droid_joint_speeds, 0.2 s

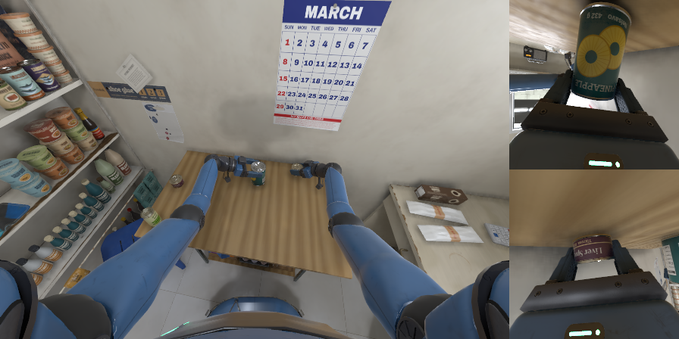R joints 13 39 43 49 -56 -73, 764 -234 24, 60 51 -62, -64 77 0, 64. L joints -3 41 42 69 -75 -91, 697 -15 102, 17 -91 -38, 98 18 -1, 74. Torso joints 663. Base. Head 0 49. Camera 110 0 766, 66 0 -75, 0 -100 0

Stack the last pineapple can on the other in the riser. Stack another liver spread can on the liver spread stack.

[0.00, -0.05, 0.26, -0.10, -0.14, 0.19, 0.42, -0.01, -0.17, 0.76, -0.15, -0.16, 0.56, 0.31, 0.000, 0.000, 0.000, 0.00, 0.00, 0.00]
